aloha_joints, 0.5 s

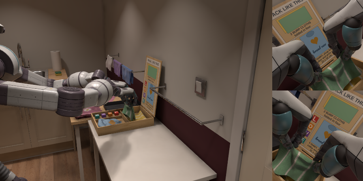R joints 104 11 -96 82 27 -45 75, 846 258 962, 30 23 -92, 83 42 38, 0, tips 21 46 154, 29 66 155, 6 66 154. L joints 52 51 -25 105 32 -53 33, 819 358 967, 37 -6 -93, -93 2 -38, 0, tips 20 -47 154, 28 -66 155, 7 -65 153. Torso joints 476. Base. Camera 693 -1215 1543, 12 94 -31, 99 -13 -1
[0.903, 0.888, -0.431, 1.835, 0.565, -0.921, 0.573, 0.00, 0.020, -0.047, 0.154, 0.028, -0.066, 0.155, 0.007, -0.065, 0.153, 1.812, 0.187, -1.679, 1.438, 0.464, -0.787, 1.302, 0.00, 0.021, 0.046, 0.154, 0.029, 0.066, 0.155, 0.006, 0.066, 0.154, 0.476, 0.000, 0.000, 0.000]

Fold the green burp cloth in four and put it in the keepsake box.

[0.848, 0.945, -0.407, 1.951, 0.621, -1.026, 0.633, 0.00, 0.025, -0.077, 0.141, 0.029, -0.043, 0.146, 0.007, -0.058, 0.150, 1.831, 0.235, -1.685, 1.574, 0.561, -0.868, 1.301, 0.00, 0.025, 0.075, 0.142, 0.028, 0.046, 0.146, 0.007, 0.057, 0.150, 0.477, 0.000, 0.000, 0.000]
